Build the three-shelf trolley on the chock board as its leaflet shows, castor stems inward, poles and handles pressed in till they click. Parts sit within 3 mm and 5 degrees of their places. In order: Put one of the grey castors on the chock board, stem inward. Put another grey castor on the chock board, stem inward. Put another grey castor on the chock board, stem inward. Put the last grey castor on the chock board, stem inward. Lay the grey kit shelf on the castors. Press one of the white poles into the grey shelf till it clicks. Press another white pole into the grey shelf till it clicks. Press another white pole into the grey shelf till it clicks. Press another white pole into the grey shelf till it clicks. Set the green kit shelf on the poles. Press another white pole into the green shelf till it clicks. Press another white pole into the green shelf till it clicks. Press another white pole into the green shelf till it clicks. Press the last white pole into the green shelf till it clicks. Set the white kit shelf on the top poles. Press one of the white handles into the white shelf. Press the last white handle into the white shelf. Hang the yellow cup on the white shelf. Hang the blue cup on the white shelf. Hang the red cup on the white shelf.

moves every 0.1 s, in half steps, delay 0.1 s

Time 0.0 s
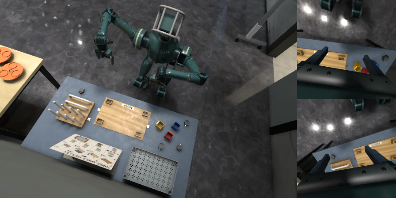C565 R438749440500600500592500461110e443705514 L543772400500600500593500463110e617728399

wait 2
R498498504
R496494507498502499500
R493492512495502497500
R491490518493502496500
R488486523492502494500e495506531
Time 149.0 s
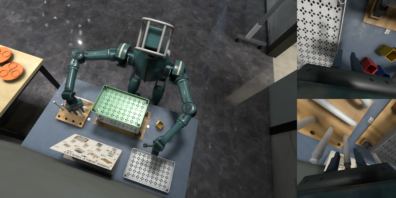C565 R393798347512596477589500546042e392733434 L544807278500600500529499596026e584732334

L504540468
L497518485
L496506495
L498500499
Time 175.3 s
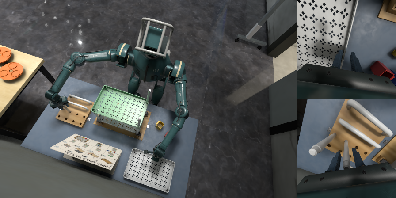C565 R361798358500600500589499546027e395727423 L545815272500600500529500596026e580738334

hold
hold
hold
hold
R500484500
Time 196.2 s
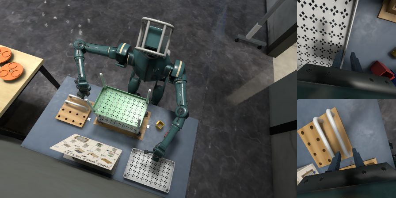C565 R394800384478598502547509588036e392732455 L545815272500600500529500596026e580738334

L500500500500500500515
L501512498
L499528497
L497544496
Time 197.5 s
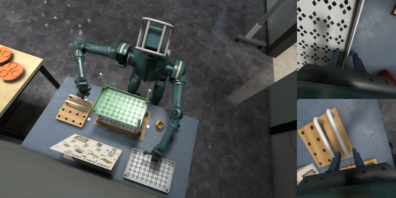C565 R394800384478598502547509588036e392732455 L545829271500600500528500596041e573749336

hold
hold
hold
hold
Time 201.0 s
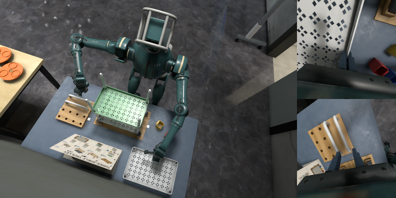C565 R394782384478598502547509588036e392715456 L544805271500600500528500596004e576726335

R500454500e500454500 L500454500e500454500
R497454501e500454500 L500454500e503454499
R500454500e500454500 L500454500e503452499
R500456500e500454500 L500454500e500454500
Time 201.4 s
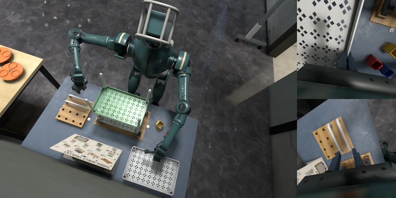C565 R394772384478598502547509588036e392705456 L544795271500600500528500596004e576716335

R500456500e500454500 L501454498e500454500
R500460500e500454500 L501460498e497458501
R500472500e499460497 L498472499e497468501
R500486500e502478496 L498484499e498482499
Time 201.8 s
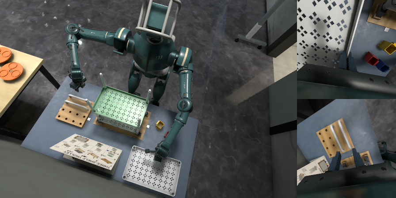C565 R394764384478598502547509588036e392695455 L544787271500600500528500596004e575708335

hold
L501498498
R500498500
hold
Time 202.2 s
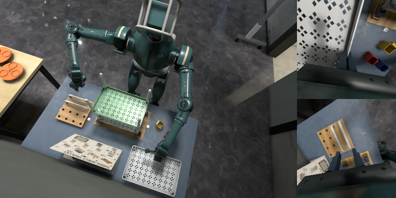C565 R394763384478598502547508588036e392695455 L544786271500600500528500596004e575707335

hold
L495488502
L488472505
L477446513
L466424521
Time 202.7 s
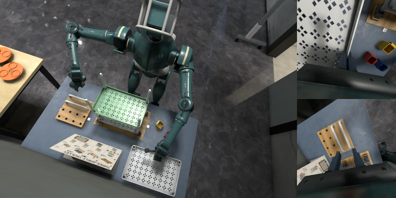C565 R394763384478598502547509588036e392695455 L543782272500600500528500596004e577702334

L457404525
L453394529498502499500
L451390533
L449390536
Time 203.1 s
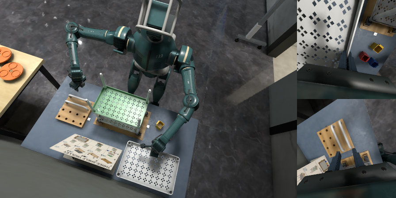C565 R394763384478598502547508588036e392695455 L533762278500600499529501596004e579688335

L448390538
L447390540e482438513
L447394544e478438516
L448396547
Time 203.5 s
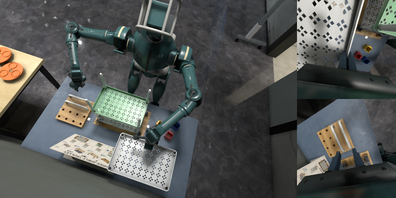C565 R394763384478598502547508588036e392695455 L522738286500600500529500596004e576675337

L449400554
L447404560
L447410569
L448416577
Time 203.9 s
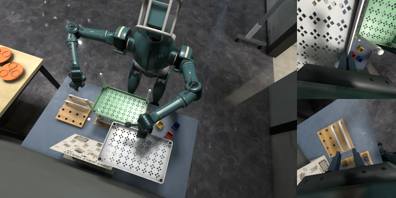C565 R394763384478598502547509588036e392695455 L510717299500600500529500596004e571664342

L449426586
L452434595e481452531
L454444603e483454532
L456454608e484458530
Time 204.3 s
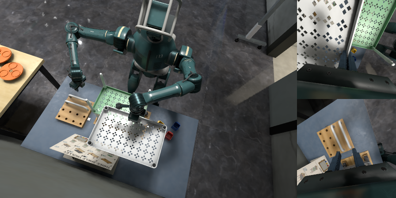C565 R394763384478598502547508588036e392695455 L500702318500600499529501596004e567654348

L460466613e484462530
L464476614e482466529
L467486618e480470530
L468492619e477470531
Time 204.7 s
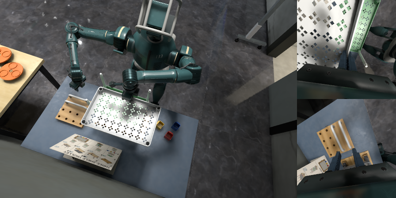C565 R394763384478598502547508588036e392695455 L491695343500600500529501596004e564647355

L471502618500502500500e474474532
L475510616e471476532
L481520596e474484527
L487524570
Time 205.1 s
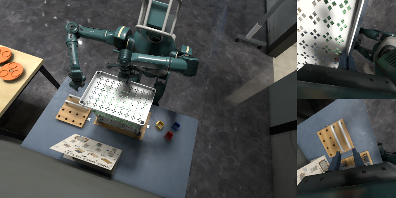C565 R394763384478598502547509588036e392695455 L485697368500600500529500596004e558642361

L493528539
L496528516
L501522503
hold
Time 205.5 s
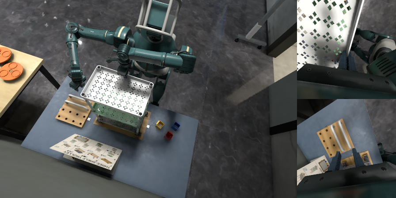C565 R394763384478598502547509588036e392695455 L483703376500600500529500596004e556643362

hold
L498498499
hold
hold
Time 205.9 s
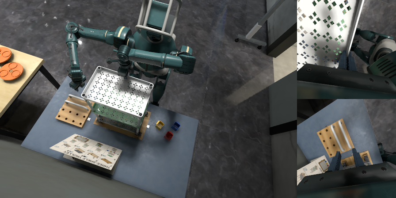C565 R394763384478598502547509588036e392695455 L483703376500600500529500596004e556643362

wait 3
L502500501
L502500501497500501500
hold
hold
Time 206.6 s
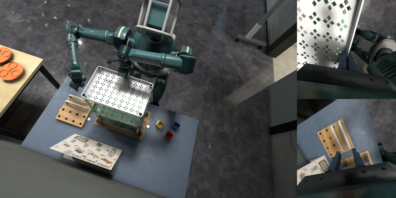C565 R394763384478598502547509588036e392695455 L483704376500600500529500596004e556642362

hold
L501502498
L499506497
L499510497499498502500
L498510499498498504500
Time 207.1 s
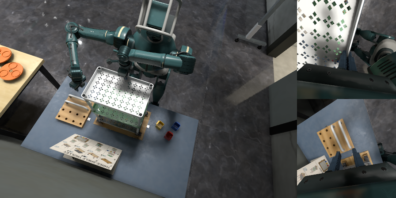C565 R394763384478598502547509588036e392695455 L483705375500600500529500596004e556643361

L500510500
L500508500
L500508500
L500508500
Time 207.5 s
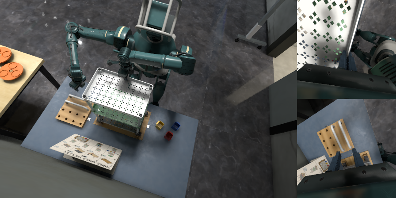C565 R394763384478598502547509588036e392695455 L483707375498600499529501596004e556643361

L500510500
L500510500
L500510500
L500508500
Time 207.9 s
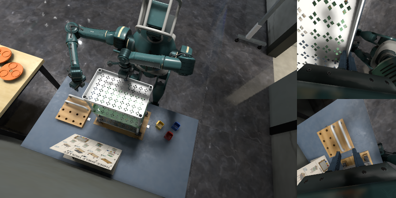C565 R394763384478598502547509588036e392695455 L483710375498600499529501596004e556644360

L500508500
L500510500
L500510500
L502512501
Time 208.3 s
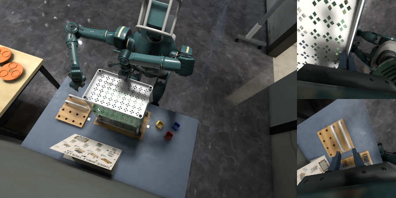C565 R394763384478598502547509588036e392695455 L483711375498600499529502596004e556644360

L501514498
L498500499
L500500500500500500500
L500500500
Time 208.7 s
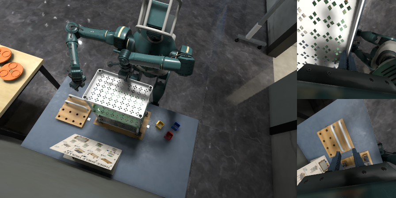C565 R394764384478598502547508588036e392695455 L483711375498600499529501596004e556645360

hold
hold
R500500500500500500506 L500500500500500500522
hold
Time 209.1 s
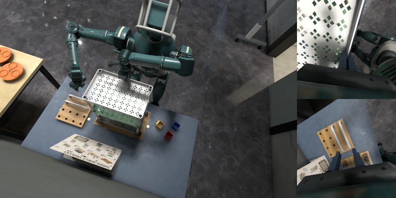C565 R394763384478598502547509588036e392695455 L483711376498600499529501596009e556645360

hold
hold
R498502499 L501498498
R490516502502498501500 L500484500
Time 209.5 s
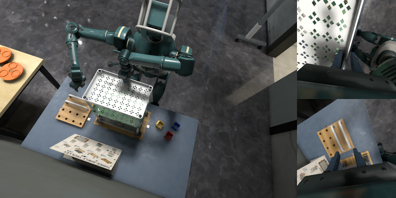C565 R394763384478598502547509588042e392695455 L483711375498600499529501596026e556644360

R481536501503494504500 L500466500
R467564503506490506500 L501452498
R454588505510488507500 L508446498
R447604506511486508500 L529452488498502499500
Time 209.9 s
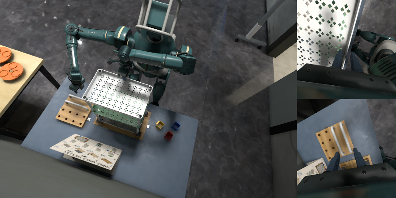C565 R387776385475597505541506591042e392696451 L484701375498600499529502596026e558642361

R447612506512484511500e499526452 L553458476498506499500e523492499
R455614503510486510500 L583464463498508499500e585490489
R465612502508490506500e505540444 L606472454497510501500
R481598501503494504500e507542454 L615486450496510500500
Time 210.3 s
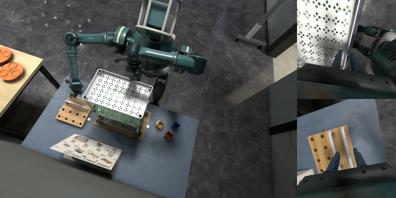C565 R377801385468594511532500595042e392703439 L500693368498600497534503594026e575640359

R495586502e508538464 L616502448496510498500
R500564500e508532472 L611520448497512496500
R501544498 L609540449499512497500
R501524498 L600560453499510497500
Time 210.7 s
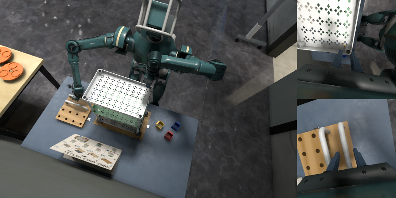C565 R377815386467594510530500595042e394710432 L525697357498600495542505591026e600648356

R500508500500500500500 L591574456499510497500
R500500500 L582584460501510498500e582564499
L574592463501510498500e573564503
L566600465501508498500e563566504
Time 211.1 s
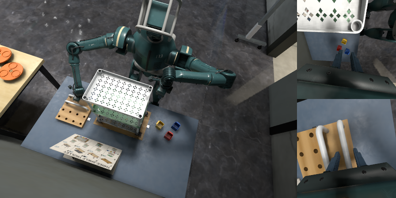C565 R377816386467594510530500595042e394710432 L543715349499600496549504587026e618662355

L560606468501508498500e554566504
L554608472501508498500e545562506
L549610476502508501500e540560510
L544614476502508501500
